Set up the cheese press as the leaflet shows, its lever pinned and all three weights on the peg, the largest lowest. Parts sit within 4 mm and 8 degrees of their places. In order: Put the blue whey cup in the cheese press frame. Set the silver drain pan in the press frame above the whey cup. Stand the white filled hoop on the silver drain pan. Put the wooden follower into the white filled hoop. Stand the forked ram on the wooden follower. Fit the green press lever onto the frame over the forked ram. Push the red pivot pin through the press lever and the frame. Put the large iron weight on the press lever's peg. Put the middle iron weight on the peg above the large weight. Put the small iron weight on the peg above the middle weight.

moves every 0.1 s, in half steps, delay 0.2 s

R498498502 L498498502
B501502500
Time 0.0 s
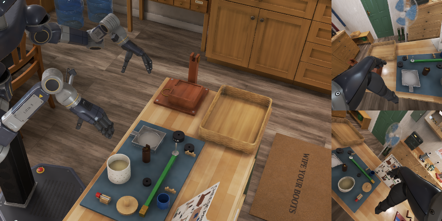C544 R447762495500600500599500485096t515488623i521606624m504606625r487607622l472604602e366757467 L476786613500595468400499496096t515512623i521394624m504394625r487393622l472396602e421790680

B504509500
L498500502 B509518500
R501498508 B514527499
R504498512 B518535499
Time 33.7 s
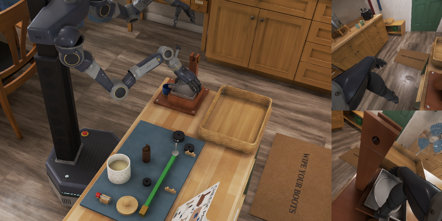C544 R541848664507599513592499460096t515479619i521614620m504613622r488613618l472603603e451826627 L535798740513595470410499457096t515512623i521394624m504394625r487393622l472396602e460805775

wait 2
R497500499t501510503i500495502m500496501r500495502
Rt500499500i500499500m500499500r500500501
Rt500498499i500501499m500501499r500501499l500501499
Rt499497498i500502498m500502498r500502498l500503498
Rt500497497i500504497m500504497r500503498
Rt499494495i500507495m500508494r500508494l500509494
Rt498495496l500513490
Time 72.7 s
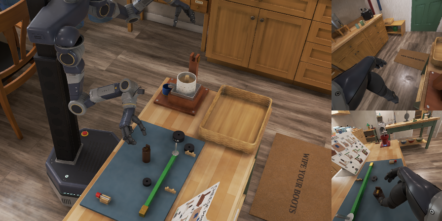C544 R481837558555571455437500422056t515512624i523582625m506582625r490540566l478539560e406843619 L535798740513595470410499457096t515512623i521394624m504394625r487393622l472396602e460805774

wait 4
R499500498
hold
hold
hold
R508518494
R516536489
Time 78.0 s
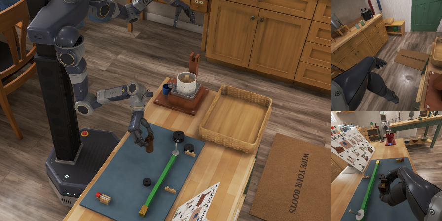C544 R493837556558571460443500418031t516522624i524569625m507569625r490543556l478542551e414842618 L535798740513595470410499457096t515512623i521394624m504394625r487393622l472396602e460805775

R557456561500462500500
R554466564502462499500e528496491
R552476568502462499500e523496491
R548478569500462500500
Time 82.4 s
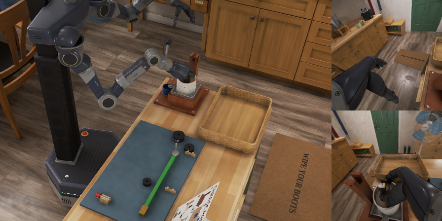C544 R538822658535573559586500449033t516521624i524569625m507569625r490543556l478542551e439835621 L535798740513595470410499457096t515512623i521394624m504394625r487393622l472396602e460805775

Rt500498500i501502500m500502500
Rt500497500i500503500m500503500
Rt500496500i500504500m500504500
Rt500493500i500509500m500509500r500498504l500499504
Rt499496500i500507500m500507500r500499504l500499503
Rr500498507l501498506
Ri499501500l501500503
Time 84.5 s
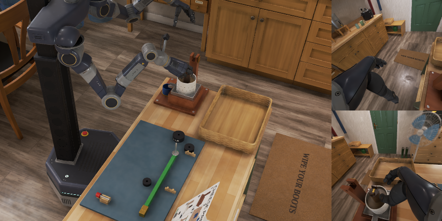C544 R533810645532577555587500450035t515521624i524571625m507572625r490540566l479540559e445831617 L535798740513595470410499457096t515512623i521394624m504394625r487393622l472396602e460805775

R490526402474496515500r500500501
R489526403475498513500
R489526403476498512500
R486524403476498512500
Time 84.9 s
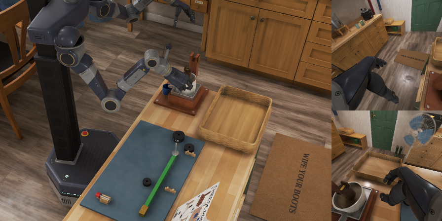C544 R532816623522589540588500452033t515523624i524571625m506571625r490541566l479539559e446830610 L535798740513595470410499457096t515512623i521394624m504394625r487393622l472396602e460805775

R484524404476498512500
R482526403476498512500
R482526403476498512500
R482524403476498512500e489496466
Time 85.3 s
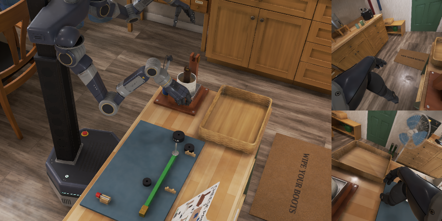C544 R528822601513596523588500453034t515523624i524571625m506571625r490540566l479539559e445829604 L535798740513595470410499457096t515512623i521394624m504394625r487393622l472396602e460805775

R480524404476498512500e488496465
R478524406476498512500
R475524405478498510500
R474524406478498510500
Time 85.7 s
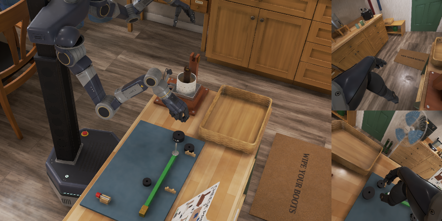C544 R524828579503600506589500455034t515523624i524571625m506571625r490540566l479539559e442829597 L535798740513595470410499457096t515512623i521394624m504394625r487393622l472396602e460805775

R474526406477498509500
R474526406477498509500
R472528407478498510500
R469528407476498512500
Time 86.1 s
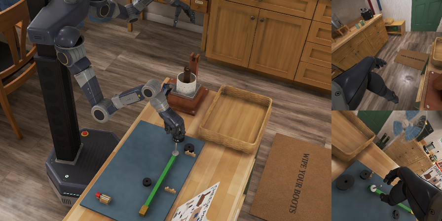C544 R519833558495599489590500457034t515523624i524571625m506571625r490540566l479539559e438829592 L535798740513595470410499457096t515512623i521394624m504394625r487393622l472396602e460805775

R468528408477498509500
R469528410477498509500
R467530411477498509500
R466532412477498509500
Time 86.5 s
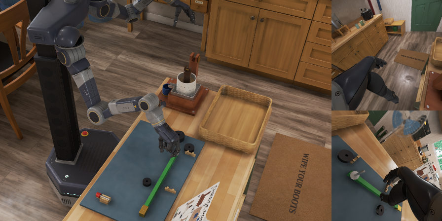C544 R512840537487595473591500458034t515522624i524571625m506571625r490540566l479539559e434830588 L535798739513595470410499457096t515512623i521394624m504394625r487393622l472396602e460805775

R467534414477498509500
R467534418479498508500
R472536439485498506500
R481534462492500503500
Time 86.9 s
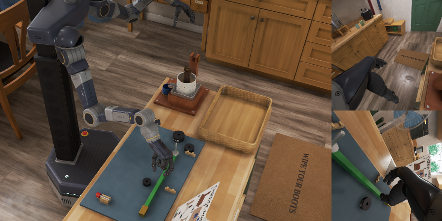C544 R505847516481588457591500459034t515522624i524571625m506571625r490540566l479539559e430830585 L535798739513595470410499457096t515512623i521394624m504394625r487393622l472396602e460805775

R490520482
hold
hold
hold
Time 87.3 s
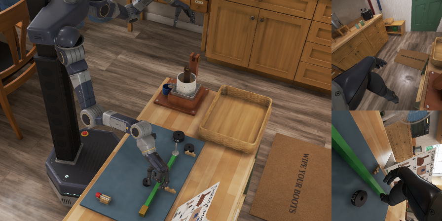C544 R500853506478584451592501460034t515522624i524571625m506571625r490540566l479539559e428831584 L535798739513595470410499457096t515512623i521394624m504394625r487393622l472396602e460805775

hold
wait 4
R498518494
R496538488497500499500
R493542486
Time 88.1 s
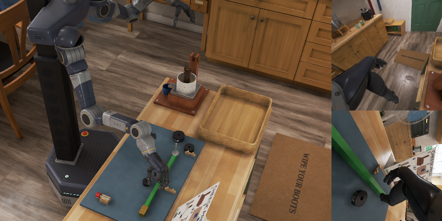C544 R500854506478584450592500460034t515522624i524571625m506571625r490540566l479539559e427831585 L535798739513595470410499457096t515512623i521394624m504394625r487393622l472396602e460805775

R492534489
R494520492
hold
hold
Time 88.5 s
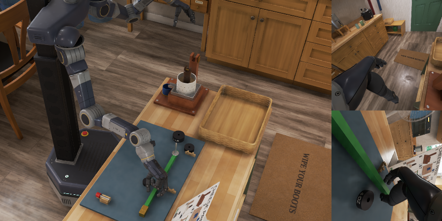C544 R499862503478584450592500460034t515522624i524571625m506571625r490540566l479539559e426831585 L535798739513595470410499457096t515512623i521394624m504394625r487393622l472396602e460805775

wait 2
Rt500504500i500496500m500496500
Rt500505500i500495500m500495500
Rt500505500i500495500m500495500
Rt500504500i500495500m500495500
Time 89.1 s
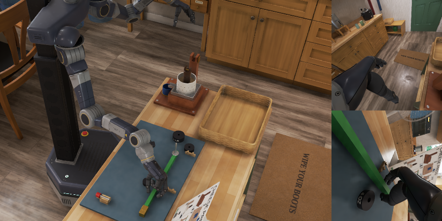C544 R499862503478584450592500460030t515524624i524569625m506569625r490540566l479539559e426831585 L535798739513595470410499457096t515512623i521394624m504394625r487393622l472396602e460805775

Rt500504500i500495500m500495500
Rt500504500i500495500m500495500
Rt500504500i500495500m500495500
Rt500504500i500495500m500495500
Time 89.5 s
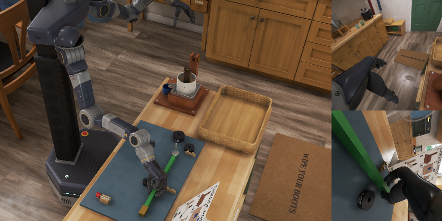C544 R499862503478584450592500460018t515530624i524563625m506563625r490540566l479539559e426831585 L535798739513595470410499457096t515512623i521394624m504394625r487393622l472396602e460805775

Rt500499500i500497500m500497500
Rt500507498i499497499m500497498r500500499
Rt501515495i499494497m499494496r500500497l501501498
Rt502521492i498491496m499491495
Rt502519493r500500497l501500497
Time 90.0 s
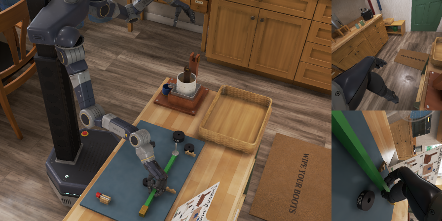C544 R500862503478584450592500460013t515532624i524559626m507559625r490540566l479539559e426831585 L535798739513595470410499457096t515512623i521394624m504394625r487393622l472396602e460805775

Rr500500497l500500498
Rr500500497l500500498
R498494501r500500497l500500498
R498488501
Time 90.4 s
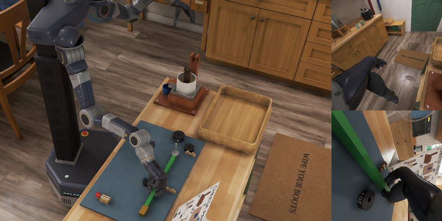C544 R499862503478584450592500460011t515533624i523559625m506559625r490540562l479539556e426831585 L535798739513595470410499457096t515512623i521394624m504394625r487393622l472396602e460805775

R498468501i499490497r500501497l500501498
R500446500e503490483
R498436501
R498444501t500518494r500501498l500501498
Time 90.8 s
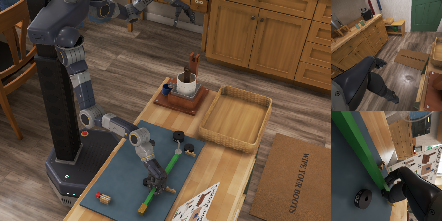C544 R499859503478584450592500460011t516534624i524560625m506559625r490541559l479540553e426831585 L535798739513595470410499457096t515512623i521394624m504394625r487393622l472396602e460805775

R498468501
hold
Rr499501499l500501499
hold
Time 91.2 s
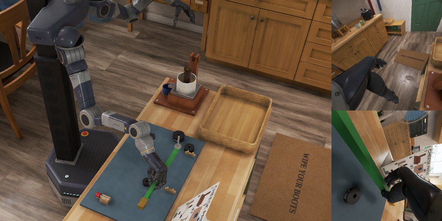C544 R499850503478584450592500460011t516533624i524559625m506559625r490542557l478541551e427829582 L535797739513595470410499457096t515512623i521394624m504394625r487393622l472396602e460805775

hold
R504490509500490500500
R511484516500478500500
R516480523500470500500
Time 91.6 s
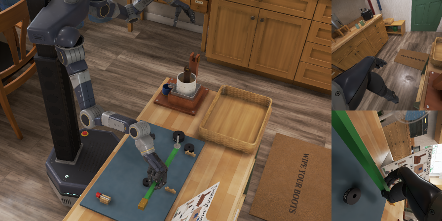C544 R499850503479584450592500461011t516533624i524559625m506559625r490543556l478542551e427829582 L535797739513595470410499457096t515512623i521394624m504394625r487393622l472396602e460805775

R518478526500466500500
R519478531500466500500
R517476532500464500500
R516476533499464498500
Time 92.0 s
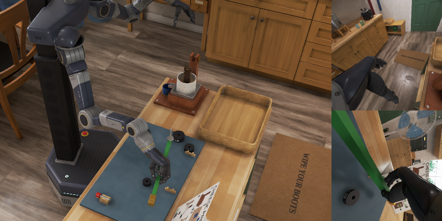C544 R504846508491584446599500483011t516533624i524559625m506559625r490543556l478542551e426830582 L535798739513595470410499457096t515512623i521394624m504394625r487393622l472396602e460805775

R514476534499464498500
R512476538502464499500
R509474538502464499500
R507484539500464500500
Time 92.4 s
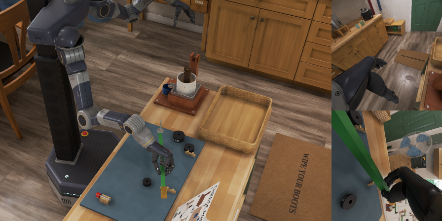C544 R509842515506583445599500511011t516533624i524559625m506559625r490543556l478542551e424829581 L535798739513595470410499457096t515512623i521394624m504394625r487393622l472396602e460805775

R506496540500464500500
R502512542500464500500
R501522543500466500500
R496528544500466500500
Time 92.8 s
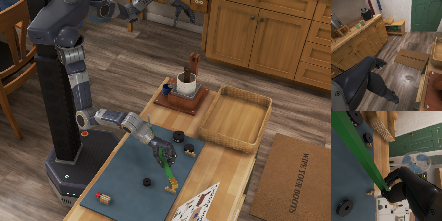C544 R511840524521583449593500537011t516533624i524559625m506559625r490543556l478542551e423829579 L535798739513595470410499457096t515512623i521394624m504394625r487393622l472396602e460805775

R495528542502464499500
R494526543503464501500
R492524545500464500500
R489524544500464500500
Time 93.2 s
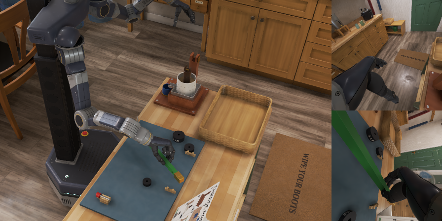C544 R512847534534583457579499561011t516533624i524559625m506559625r490543556l478542551e421831581 L535798739513595470410499457096t515512623i521394624m504394625r487393622l472396602e460805775

R486526544500464500500
R487526538500468500500
R489530530500476500500
R493532517500486500500
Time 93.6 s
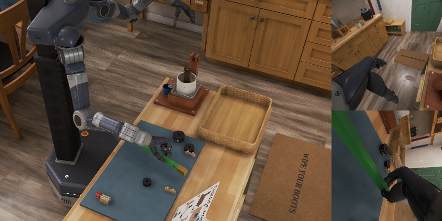C544 R510853543545583467560500580011t516533624i524559625m506559625r490543556l478542551e419832583 L535798739513595470410499457096t515512623i521394624m504394625r487393622l472396602e460805775

R496532508
R497524502
R497516502
R498506501
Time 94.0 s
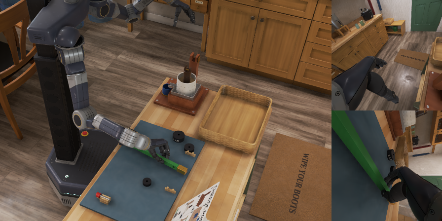C544 R509860547547583471553500585011t515533624i524559625m506559625r490543556l478542551e418833585 L535798739513595470410499457096t515512623i521394624m504394625r487393622l472396602e460805775

R498500501
hold
Ri498489496m500492497
R497498499t500514496i498492497m500494498
Rt500505499i499497499m500498499
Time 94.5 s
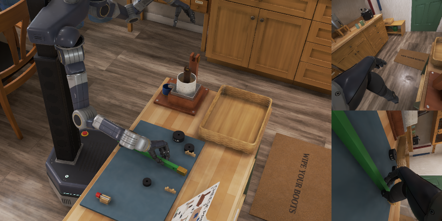C544 R509862547547583471553500585011t515533624i524559625m506559625r490543556l478542551e418834585 L535798739513595470410499457096t515512623i521394624m504394625r487393622l472396602e460805775

Rt500499500i500501500m500501500
Rt500498500i500502500m500502500
Rt500497500i500503500m500503500
Rt500496500i500504500m499504500
